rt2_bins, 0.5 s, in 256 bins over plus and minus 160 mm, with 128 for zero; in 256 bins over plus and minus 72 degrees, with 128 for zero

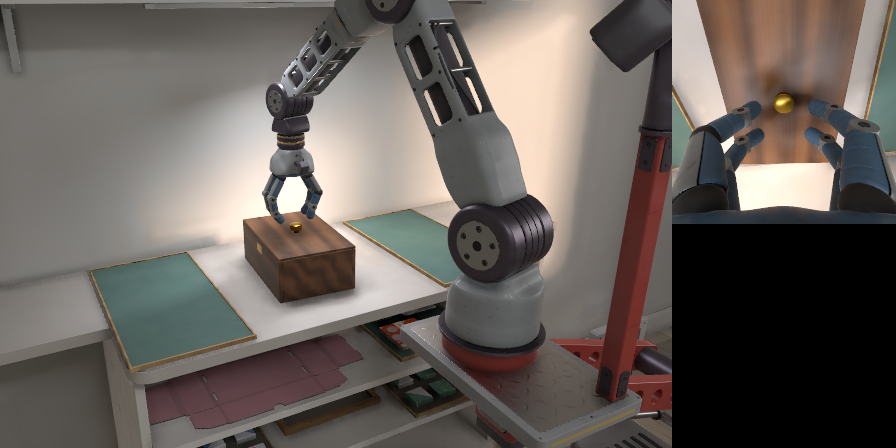R 435 -510 140, 0 0 -100, 100 -6 -1, 51, tips 19 -32 147, 18 35 147, -18 33 147, -18 -33 147. Base. Camera 953 686 601, -43 -83 -35, -89 46 0

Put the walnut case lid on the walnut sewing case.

0 128 128 162 128 128 128 155 128 128 128 128 128 128 128 128 128 128 128 128 128 128 128
